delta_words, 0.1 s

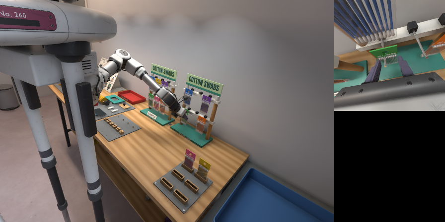R 160 507 944, 51 71 48, 69 0 -73, 47. Base. Camera 1404, 4 45 89, 100 -10 0

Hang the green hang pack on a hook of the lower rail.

R right 0 open 18 B500500500
